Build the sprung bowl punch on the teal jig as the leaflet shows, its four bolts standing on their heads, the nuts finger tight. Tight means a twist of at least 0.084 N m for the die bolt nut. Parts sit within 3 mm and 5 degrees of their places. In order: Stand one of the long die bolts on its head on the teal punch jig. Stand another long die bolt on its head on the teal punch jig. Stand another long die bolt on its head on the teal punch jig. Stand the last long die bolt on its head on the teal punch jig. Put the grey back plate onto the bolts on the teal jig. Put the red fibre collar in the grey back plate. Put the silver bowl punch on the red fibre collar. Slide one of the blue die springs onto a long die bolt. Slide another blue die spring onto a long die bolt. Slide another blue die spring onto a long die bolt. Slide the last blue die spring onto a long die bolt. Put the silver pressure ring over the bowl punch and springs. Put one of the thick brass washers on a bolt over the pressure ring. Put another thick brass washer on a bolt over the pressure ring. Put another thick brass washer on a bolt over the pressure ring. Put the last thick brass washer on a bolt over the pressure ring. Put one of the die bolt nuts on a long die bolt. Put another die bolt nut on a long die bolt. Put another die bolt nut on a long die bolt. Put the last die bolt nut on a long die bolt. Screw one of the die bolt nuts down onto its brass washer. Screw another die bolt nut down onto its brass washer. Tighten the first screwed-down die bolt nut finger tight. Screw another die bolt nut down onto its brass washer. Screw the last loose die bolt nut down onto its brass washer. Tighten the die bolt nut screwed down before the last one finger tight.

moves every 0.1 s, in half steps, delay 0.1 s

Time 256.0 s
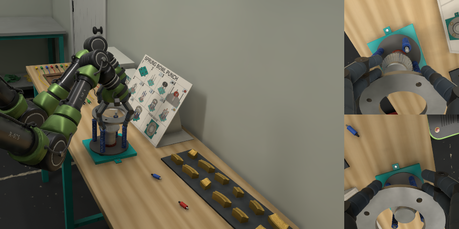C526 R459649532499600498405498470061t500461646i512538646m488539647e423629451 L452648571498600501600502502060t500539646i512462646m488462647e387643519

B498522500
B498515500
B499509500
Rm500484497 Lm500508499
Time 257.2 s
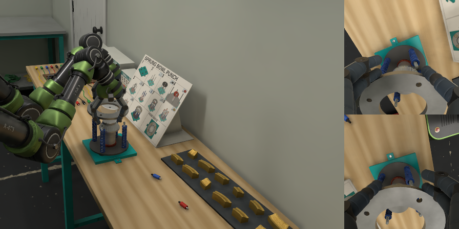C526 R455649538499600498405498470061t500461646i512538646m488539647e418629457 L448648577498600501600502502060t500539645i512462646m488462647e383643525

R498502513 L505512481
R499518516t500504499m500483497 L507528485
R501532518 L508540486
R501530518 L510540488
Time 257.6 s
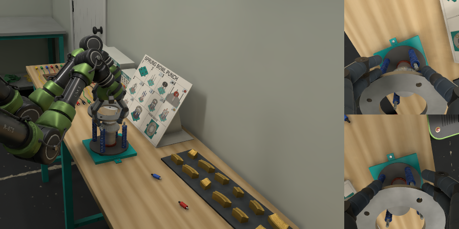C526 R455653538499600498405498470061t500461645i512538646m488538647e418630456 L449651577498600501600502502060t500539645i512462646m488462647e382644524

R499518516 L507526485t500498500
L505512483
hold
Lt500497500
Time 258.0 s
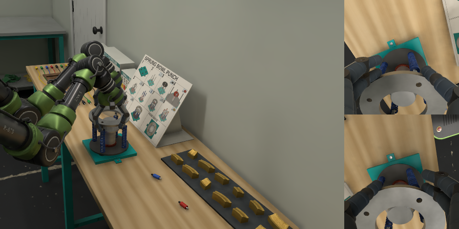C526 R456657539499600498405498470061t500461645i512538646m488538647e418631456 L449655577498600501600502502060t500539645i512462646m488462647e381644523

Rt500504500
hold
R496488513502500500500 L503500481496504499500
R494488515497498496500 L501508484491504495500
R494490515495498497500 L501514484489502494500
R494494515 L501516484
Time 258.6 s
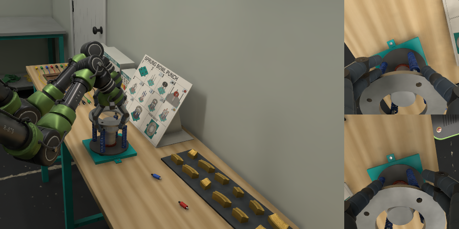C526 R456657539500600496405498470061t500461645i512538646m488538647e418629457 L449656578499600499600501502060t500539645i512462646m488462647e381645523

R494498513m500483496 L501512482493504497500
R494500513 L503508481496504499500
R494498511 L503506479
hold
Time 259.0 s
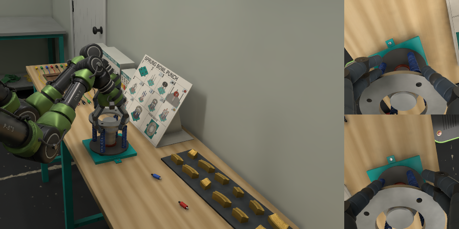C526 R456659539500600493405498470061t500461646i512538646m488538646e418629457 L449659578501600497600500502060t500539645i512462646m488462646e380645523

R494490513
L503496481
hold
Rt500505500
Rm500483497
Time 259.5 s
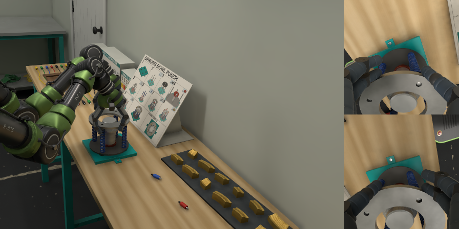C526 R456659539500600493405498470061t500461646i512538646m488538646e418629457 L449660578500600497600500502060t500539645i512462646m488462646e380645523

R496494513 L503502481t500497500
R494500513 L503508481
R494506513t500505499 L503514481
R494506513 L503514481
L503510481
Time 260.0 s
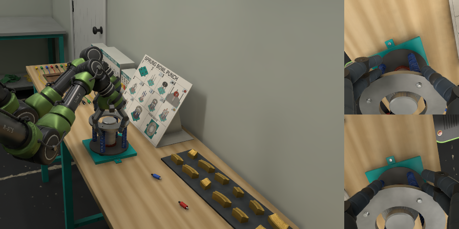C526 R456662539500600493405498470060t500461646i512538646m488538646e418630456 L449662578500600497600500502060t500539646i512462646m488462646e379646522

hold
hold
hold
Rt500495500i500508500m500492499 Lt500507500i500491500m500499500
Rt500489500i500513500m500499500 Lt500514500i500487500m500492501
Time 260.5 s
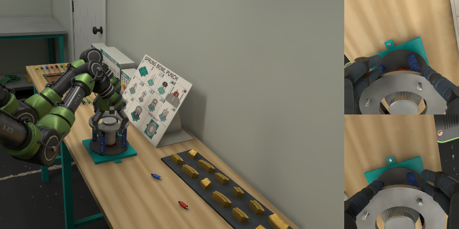C526 R456662539500600494405498470062t500460645i512539646m488538647e418630456 L449663578501600497600499502062t500540646i512461646m488462646e379646522

Rt500487500m500501500 Lt500515499i500488500m500489500
R496488511504498499500t500487500m500503500 Lt500514499m500489500
Rt500491499m500502499 L502496487t500508499m500493500
Rm500502499 Lm500495500
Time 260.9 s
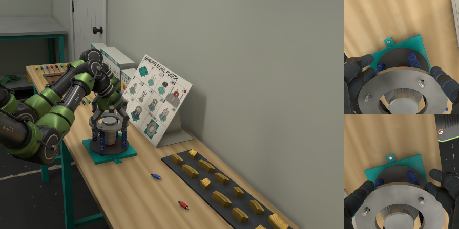C526 R455662540501600495405499469085t500445645i512550646m488545647e417630457 L449663576501600496600499502090t500557645i512449647m488449647e379646521

R498494502m500502499 Lt500501500i500501500m500499500
R498496500t500503500m500502500 Lt500492501i500505500m500505500
R500498498t500504501m500502500 L500498498t500485501i500509500m500510500
R499500496t500505501 Lt500480500i500513500m500514500
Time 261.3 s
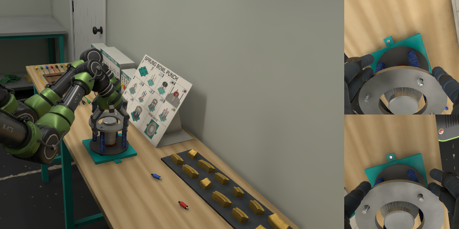C526 R455662540501600495405499469089t500444645i512551646m488550646e418630457 L450663576501600496600499501086t500554645i512453646m488449647e379646521

R499500494t500505501m500500501 L498498502t500485500i500508500m500511500
R498500490 L496498503i500506500m500510500
R498500488t500504500 L495496505i500503500m500509499
R499500484t500504500m500499500 L495496507m500508499
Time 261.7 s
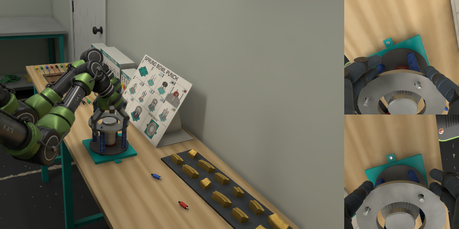C526 R455662540501600495405499469086t500448646i512551646m488550647e417631456 L449663577501600496600499501066t500543646i512462647m488458647e379646522

R500500486 L497496507i500502500
R500498490t500501500m500501499 L499496504i500502500m500504500
R501498494t500498500m500501500 Lt500503500i500496500m500497500
Rm500501500 Lt500510500i500487500m500488500
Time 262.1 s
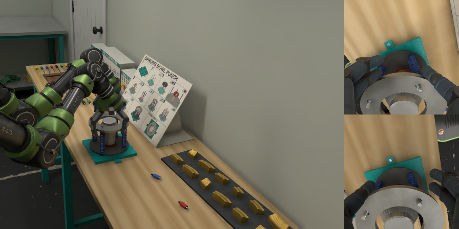C526 R455662538501600495405499469084t500450646i512551646m488551647e417632455 L449663578501600495600499501060t500540645i512463647m488462646e379645523

Lt500510500
Lt500504500i500494500m500495500
Lt500505500i500495500m500495500
hold
hold
